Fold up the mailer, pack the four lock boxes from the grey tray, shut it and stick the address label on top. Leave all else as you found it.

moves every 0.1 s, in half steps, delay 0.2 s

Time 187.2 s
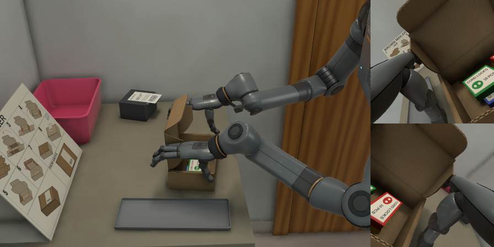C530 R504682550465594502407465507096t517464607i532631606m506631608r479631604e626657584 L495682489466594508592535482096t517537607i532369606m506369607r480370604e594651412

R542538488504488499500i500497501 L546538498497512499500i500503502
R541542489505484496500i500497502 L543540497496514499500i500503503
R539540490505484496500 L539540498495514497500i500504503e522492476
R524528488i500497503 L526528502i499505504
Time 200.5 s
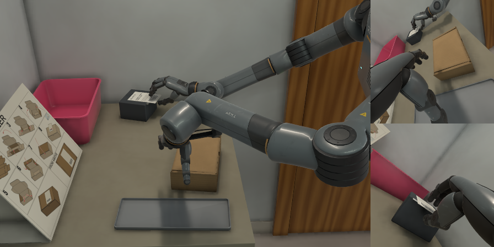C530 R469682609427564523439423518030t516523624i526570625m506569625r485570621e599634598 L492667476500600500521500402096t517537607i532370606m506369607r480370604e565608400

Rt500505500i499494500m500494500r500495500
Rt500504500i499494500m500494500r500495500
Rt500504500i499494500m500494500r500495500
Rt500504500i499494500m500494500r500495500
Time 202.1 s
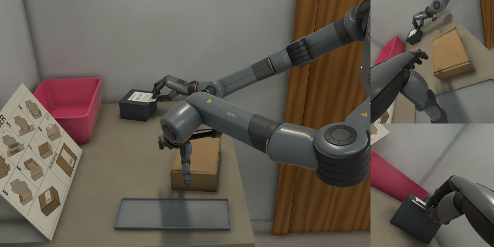C530 R469681609426563523439423518000t517538623i524552625m506553625r487551622e599634598 L492667476500600500521500402096t517537607i532370606m506369607r480370604e565608400

R502504499 Lt500498501i500503503m500503503r500502502
R510488497 Lt500494505i499508507m500509507r501508507
R521470493 Lt500489509i499512510m500512510r501511510
R532450490 Lt500489508i499513509m500512509r501512509
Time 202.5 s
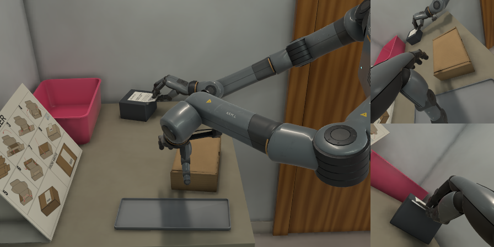C530 R469680609426564523439423518000t516539623i524552624m506552625r487550622e600634599 L492667476500600500521500402096t517535608i531373609m506372610r480372606e565608400

R539436490 Lt500488507i499513509m500512508r501512509
R539432485 Lt500491505i499512508m500512508r501513508
R538434479 Li499511506m500512505r501512506
R536446463 Li499513505m500512504r501514503
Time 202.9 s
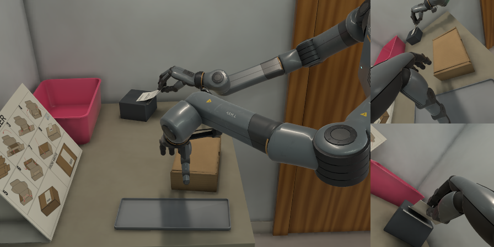C530 R476669607427564522438423519000t516540623i524552624m506552625r487546620e609637603 L492667476500600500521500402096t517523616i530386619m506385620r481385617e565608400

R535464440500498500500e529502512 Lt500498500i499512502m500512501r501512501
R533482420e520508502 Lt500497501m500511500r501512500
R529494409501496502500e511516490 Lt500495503i499509500m500512500r501511500
R528500405500496500500e507520483 Lt500490504m500505500r500505500
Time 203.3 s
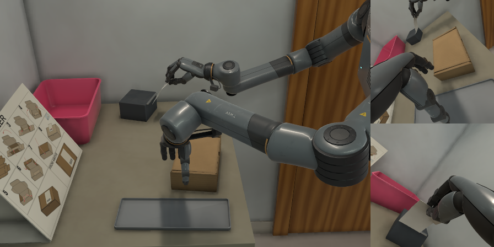C530 R485659594427564522438424518000t516540623i524552624m506552625r488546620e619639607 L492667476500600500521500402096t517517620i528403625m506402624r483403621e565608400

R528498405500496500500e504522480 Lt500489503i499506500m500505500r500505500
R530498404500496500500e501522477 Lt500488502m500503500r500502500
R530498404500496500500e500522473 Lt500488501
R529498402500496500500e496524470 Lt500496501i500503500
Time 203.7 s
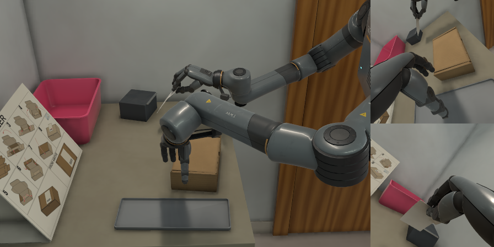C530 R491658573426564519438423516000t516540623i524552624m506552625r488546620e621643602 L492667476500600500521500402079t517505624i528410625m506409624r484410621e565608400

R529498402500496500500e494524468 Lt500484501i499511500m500506499
R528498405500496500500e493524465 Lt500498499i500501500m500501500
R528498405500496500500e492522463 Lt500501499i500498500
R530500404500496500500e489522459 Lt500503499m500497501
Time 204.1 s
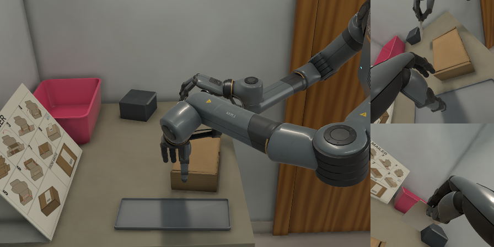C530 R497658555425564517437423515000t516540623i524552624m506552625r488546620e620647597 L492667476500600500521500402063t517495625i527416625m506413624r484410621e565608400

R530496404500496500500 Li500497500
R528498405500496500500
R526498412500496500500
R518500446
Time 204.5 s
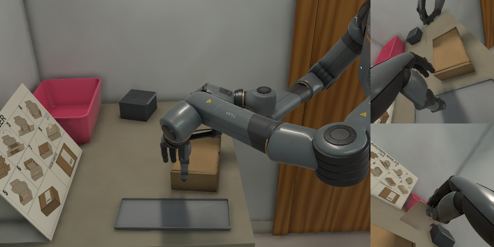C530 R503657534425564515437423513000t516540623i524552624m506552625r488546620e618652588 L492667476500600500521500402068t517496624i527411625m506411625r484410621e565608400

R507500481
hold
hold
hold
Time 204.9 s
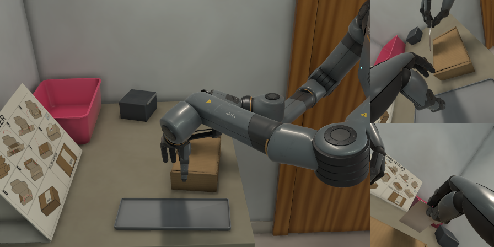C530 R506657524425564515437423512000t516540623i524552624m506552625r488546620e616655581 L492667476500600500521500402068t517496624i527411625m506411625r484410621e565608400

hold
hold
L502498499
hold
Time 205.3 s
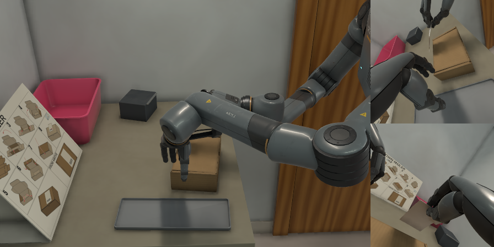C530 R506657524425564514437423512000t516540623i524552624m506552625r488546620e616655581 L492667476500600500521500402068t517496624i527411625m506411625r484410621e565608400

hold
hold
R513502496
R522506491 L500500500
R517520493e508502504
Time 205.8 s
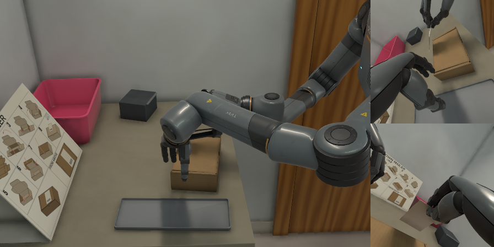C530 R506657524425564514437423512000t516540623i524552624m506552625r488546620e616655581 L492667476500600500521500402068t517496624i527411625m506411625r484410621e565607400

R508534498499500496500
R503538501499500490500
R506534498496500482500
R510528499496500474500
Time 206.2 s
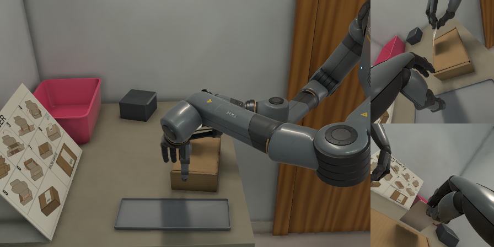C530 R509661523425565514436424512000t516540623i524552624m506552625r488546620e618656582 L492667476500600500521500402068t517496624i527411625m506411625r484410621e565608400

R515526500495500470500
R513524500494500468500
R508522499493500466500e493502490
R504520499493500466500
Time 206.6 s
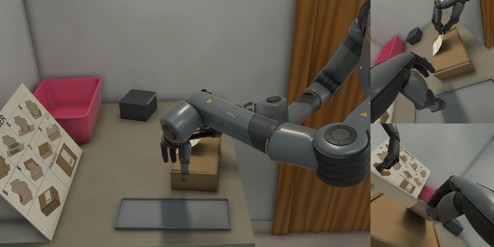C530 R512670522440579511422439515000t516540623i524551624m506552625r488546620e620658579 L492667476500600500521500402068t517496624i527411625m506411625r484410621e565608400

R502518499493500466500 L502502506t500498500i500503500m500503500r500503500
R500518500495500466500t502514495 L512518536499500503500t500493500i499508500m500508500r501508500
R498516501496500468500 L523534570497500503500t500489500i499512500m500512500r501512500
R497516503494500468500 L528542588497498503500t500489500i499512500m500512500r501512500e479522534
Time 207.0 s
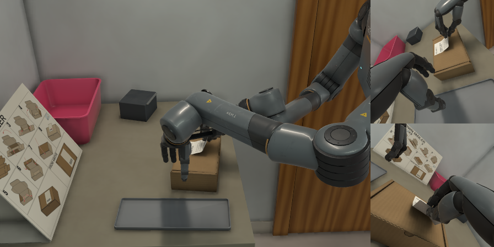C530 R513674522459591507411459517000t516540623i524552624m506552625r488546620e618658577 L492667476500600500521500402068t517496624i527411625m506411625r484411621e565608400

R497516503493500466500 L528540588497498503500t500490500i499512500m500512500r501512500
R498522501493500466500 L523540572t500491500i500505500m500506500r501507500
R498528501495500466500 L517540551499500503500t500491500i500505500m500506500r500505500
R498532501495502464500e468488485 L509542527t500497499i500504499m500503499r500503500
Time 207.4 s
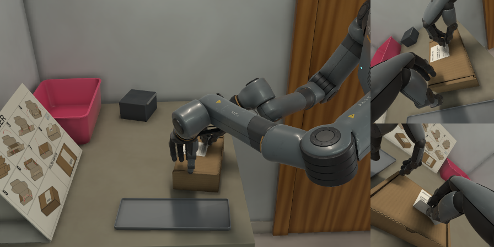C530 R514677522482598503403482518000t516540623i524552624m506552625r488546620e613656573 L498675493498600497522498402042t517484624i526425625m506425625r485425621e562612406

R498536501495502464500t503514494e467484494 L501540508t501486496i499512498m500508498r500503500
R500536500496500476500e481490500 L496528499t499500500i500501500m500501500
Lt500486498i500504499m500503499r500501500
R502532499 Lt501477495i499507498m500504499
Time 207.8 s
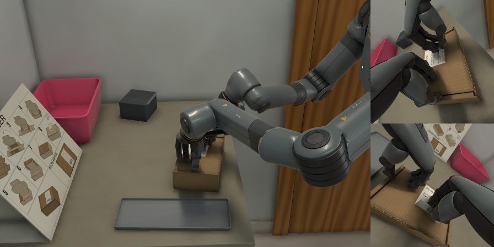C530 R514678522505600499402505519000t516542622i524553625m506553625r487546620e605653570 L500681500497600497522498402030t518478623i525432624m506431624r485430621e560617411

Lt501482496i500505499m500503499
R502528499 Lt500486497
R502520499 Lt499513504i501489504m500493503
R502512499 Li501486504m500490503
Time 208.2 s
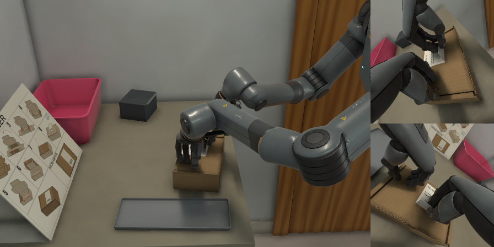C530 R513679522508600498402509518000t516541622i524553625m506553625r487546620e604652570 L500682501497600497522498402004t518460619i525442621m506438622r485431621e560617412

R500504500 Lt499514503i501484504m500489503
R500496500 Lt498514503i502483504m500490504
Lt498514502i502482503m500491503
Lt498513502i502482503m500492503
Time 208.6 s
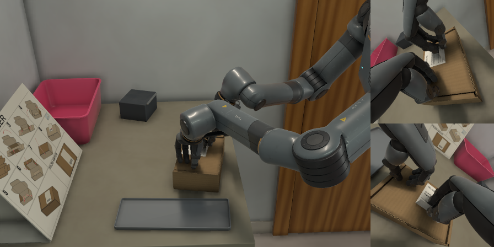C530 R514678522510599498402510518000t516541622i524553625m506553625r487546620e603652569 L500682500497600498522499402015t518468622i525439623m506433623r485431621e560617411

R496502499 Li502482503m500492503
Lt499506501i502482503
Rt502512496i499491497m500495498 Li502481503m500492503
R500502500499494498500t501504499i500497499m500498499 Lt499506501m500492503
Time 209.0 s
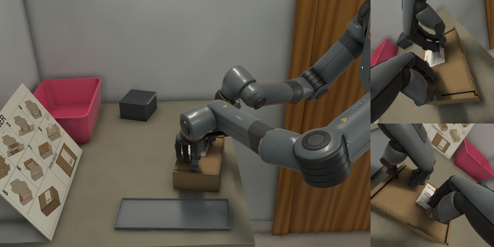C530 R514678522510599498402510518000t516540622i524553625m506553625r488546620e603652569 L500682500496600498521499402024t517475623i525435624m506432624r485431621e561617411

R504502501499486496500t500499500i500501500m500501500r500501500 Li502480503m500492503
R506508500500490494500t500499500i500501500m500502500r500502500 L499526496m500492503
R508512499499496492500t500501500i500499500m500499500r500501500 Li502480502
R508514499499500492500t500501499i500499499m500500499 Li502480502
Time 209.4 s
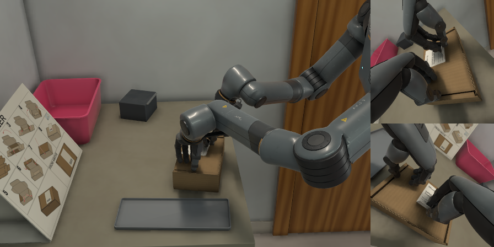C530 R515677522511599498402512513000t517539623i524554625m506554625r488546620e603652570 L500681500496600499521499402025t517474624i525434624m506431624r485431621e561617411

R510516499499500490500t499500499i500500499m500500499r500502500 Lt498507500
R511516501499500490500t499493499i501509499m500511500r499511500
R509516501499502492500t500486499i502517498m500516499r498524500 Li502481501
R503514501t500483499i502519498m500515498r498525500
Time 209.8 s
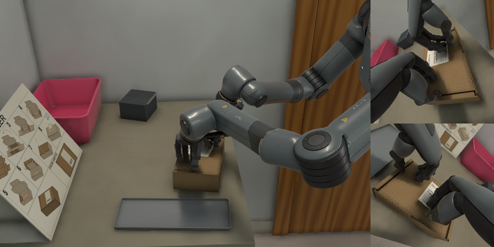C530 R517679521517599498402517511004t517535623i524556625m506555625r487548620e604652570 L500681500496600499521500402027t517475624i525432625m506430625r485431621e561617411

R496506501499500498500t500484500i501510500m500508500r499514501 Lm500494502
R494504502t500486500m500504501r500503501 Lt498506501
Rt500490501 Li501486501
Rt500504501i500499501m500499500 Lt498505501i501487501m500495501
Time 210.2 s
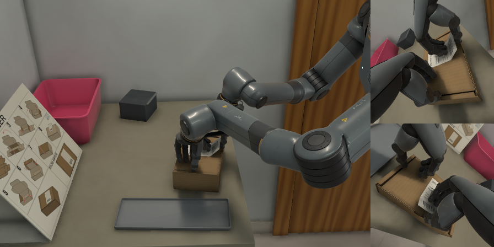C530 R519681521521598498403521511033t517521622i526571623m506571624r485573620e604653569 L500681500496600499521500402031t517476623i526428625m506430625r485431621e561617411

Rt501513500i500498500m500498500 Li501489501
Rt502525496i499491498m500495498
Rt503533490i499485496m500491497 Lt498504501i501490501
R494504502t502524493m500492498 Li501491501m500497501
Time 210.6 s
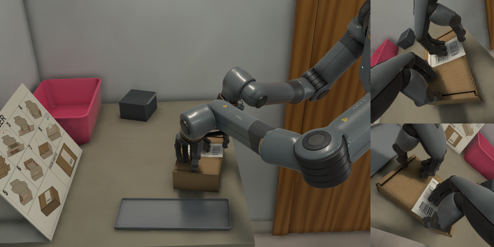C530 R519681521521598498403521511031t517523623i526571624m506570624r485571621e604653569 L500681500496600499522499402032t517476623i526427625m506429625r485431621e560617411

R491506505t498486504i500506502m500503502 Li501492501m500498501
Rt498476507 Li501493501m500499501
R492504502 Li501494501
Lt498503501
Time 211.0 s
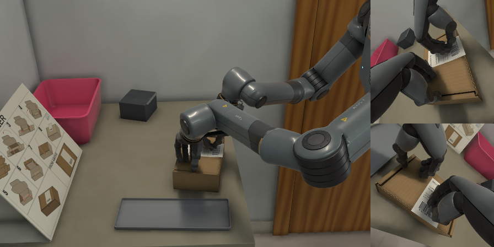C530 R519681521520598498403521511000t519545618i525560622m506564623r485571621e604653570 L500681500496600498522499402032t517476624i526427625m506429625r485431621e560617411

Rm500501500 Li500495501m500499500
hold
R490504501i500502500 Lt499502500i500496501m500500501
R484504503 Li500496501m500501500
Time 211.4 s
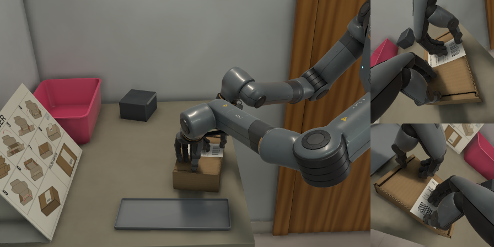C530 R519681522520598498403520511029t517524623i526569624m506570625r485571621e604653570 L500681500496600498522499402031t517477624i526428625m506429625r485431621e560617411

R480506504i500503501 Lt499501500i500497501
R480506502 Lm500501500
Lt499500500i500497501
Lt499500500
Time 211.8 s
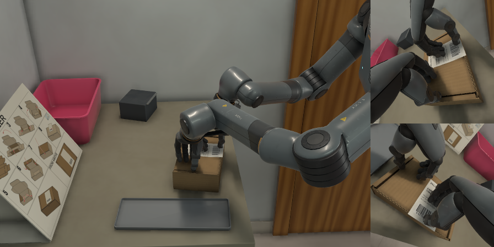C530 R517681522520598498403521511030t517523623i526569624m506570625r485571621e603652569 L500681501496600498522499402031t516477624i526429625m506430625r485431621e560617411

Ri500505501 Lt500499500i500497501
Li500497501m500501499
Ri501506501
R499500498 Lt501499499i500498501
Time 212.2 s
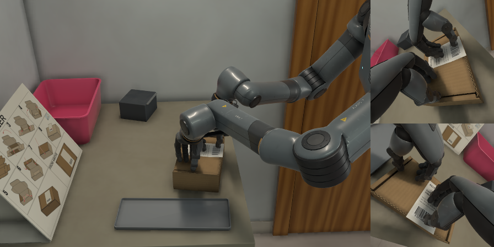C530 R515681522520598498403520511029t517523623i525568625m506570625r485571621e602651569 L500681501496600499522500402029t516476624i526430625m506431625r485431621e560617411

R505494496500500500500i501507501m500501500
R510494493499502511500
R514496491501502523500i500499499 Li500498501
R518500492502502531500i500497499
R518502490502502533500i500497499
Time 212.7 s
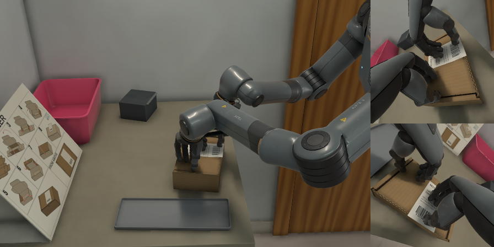C530 R517680521517599498402517512033t517523623i526574626m506571625r485571621e604653569 L500681501497600500521501402027t517475623i526431625m506432624r485431621e560617411

R518504490502502533500i500498500 Li500499500
R518504490500502532500e545512523
R516504491500502532500
R514506491502502531500 Li500500501
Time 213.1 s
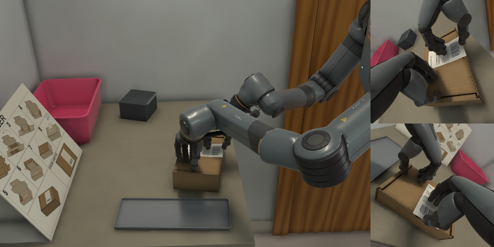C530 R521679519489599499402490514031t517523623i526571625m506571625r485571621e617657575 L500681501496600500522500402028t517475623i526430625m506432624r485431621e560617411

R506516494500502521500
R497526499501500508500
R494522500
R496510499500500500500
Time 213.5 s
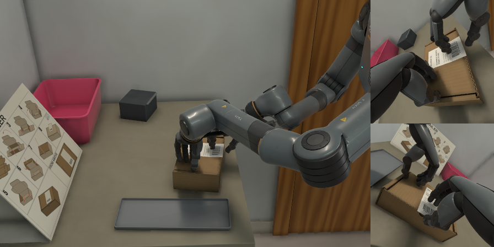C530 R523680518471596500405472515031t517523623i526571625m506571625r485571621e623659577 L500681501496600500522500402028t517475623i526430625m506432624r485431621e560617411

hold
Li500500501
hold
hold
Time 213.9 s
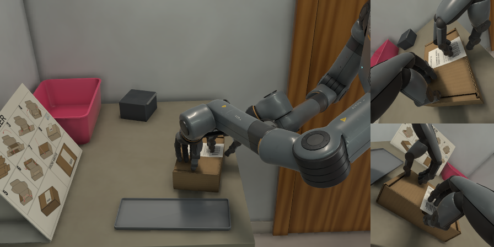C530 R523682518470595500406471515031t517523623i526571625m506571625r485571621e623659577 L500681501496600500522501402027t517475623i526431625m506432624r485431621e560617411

hold
R497502499 Li500501500
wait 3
R491502499
R485502499
R483502499
R485502499
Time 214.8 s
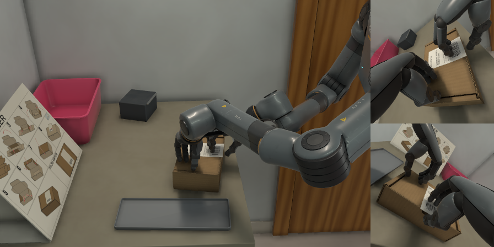C530 R523682517470596500406471515031t517523623i526571625m506571625r485571621e623659577 L500681501496600500522501402027t517475623i526431625m506432624r485431621e560617411

R485502499
R484502501 Li500500499
hold
Li500501500
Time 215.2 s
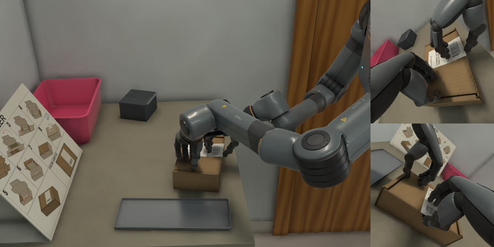C530 R520682517470596500406471515032t517522623i526571625m506571625r485571621e621659576 L500681501496600500522501402027t517475623i526431625m506432624r485431621e560617411

hold
Lt500500501m500500501
R496504499499500498500
R494504500501498489500t500502500
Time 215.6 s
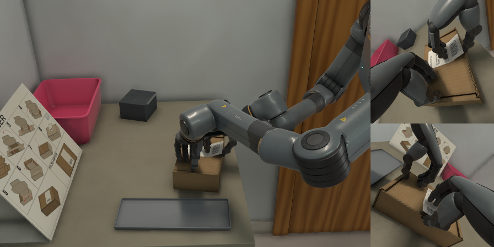C530 R520682517470596500406471515032t517522623i526571625m506571625r485571621e621658576 L500682501496600499522500402027t517475623i526431624m506431624r485431621e560617411

R493506498502498480500
R493506498503498478500 Lt500501500i500502501
R494504500503496478500t500498500i500503500m500503500r500503500
R497504499503498482500t500497500r500504500
